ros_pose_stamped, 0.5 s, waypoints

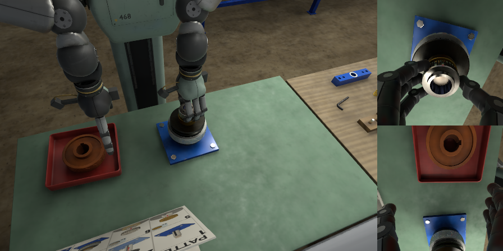R 407 -193 179, 0 -1 -100, -100 2 0, 126, tips 0 -80 143, 23 78 144, 0 78 144, -23 78 145. L 404 56 156, 0 0 -100, -99 -14 0, 52, tips 0 36 145, 23 -24 147, 0 -33 146, -23 -22 146. Base. Camera 855 -131 716, -56 24 -80, 35 94 4
right_pose: {position: {x: 0.4067, y: -0.1933, z: 0.1786}, orientation: {x: 0.701, y: -0.713, z: 0.001, w: 0.004}}
right_gripper: {position: 0.1261}
right_thumb: {thumb_x: 0.0000, thumb_y: -0.0800, thumb_z: 0.1429}
right_index: {index_x: 0.0230, index_y: 0.0781, index_z: 0.1442}
right_middle: {middle_x: 0.0000, middle_y: 0.0780, middle_z: 0.1443}
right_ring: {ring_x: -0.0230, ring_y: 0.0777, ring_z: 0.1448}
left_pose: {position: {x: 0.4044, y: 0.0560, z: 0.1562}, orientation: {x: 0.756, y: -0.654, z: 0.000, w: 0.000}}
left_gripper: {position: 0.0516}
left_thumb: {thumb_x: 0.0000, thumb_y: 0.0361, thumb_z: 0.1449}
left_index: {index_x: 0.0230, index_y: -0.0239, index_z: 0.1471}
left_middle: {middle_x: 0.0000, middle_y: -0.0333, middle_z: 0.1459}
left_ring: {ring_x: -0.0230, ring_y: -0.0219, ring_z: 0.1465}
base: {forward: 0.0000, left: 0.0000, turn_left: 0.000}

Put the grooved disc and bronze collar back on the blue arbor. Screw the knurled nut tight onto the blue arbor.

right_pose: {position: {x: 0.4069, y: -0.1933, z: 0.1785}, orientation: {x: 0.701, y: -0.713, z: 0.002, w: 0.005}}
right_thumb: {thumb_x: 0.0000, thumb_y: -0.0798, thumb_z: 0.1430}
right_index: {index_x: 0.0230, index_y: 0.0776, index_z: 0.1447}
right_middle: {middle_x: 0.0000, middle_y: 0.0783, middle_z: 0.1447}
right_ring: {ring_x: -0.0230, ring_y: 0.0776, ring_z: 0.1450}
left_pose: {position: {x: 0.4033, y: 0.0566, z: 0.1544}, orientation: {x: 0.910, y: -0.414, z: -0.002, w: 0.000}}
left_gripper: {position: 0.0678}
left_thumb: {thumb_x: 0.0000, thumb_y: 0.0463, thumb_z: 0.1449}
left_index: {index_x: 0.0230, index_y: -0.0376, index_z: 0.1461}
left_middle: {middle_x: 0.0000, middle_y: -0.0439, middle_z: 0.1460}
left_ring: {ring_x: -0.0230, ring_y: -0.0368, ring_z: 0.1461}
base: {forward: 0.0001, left: 0.0001, turn_left: 0.000}
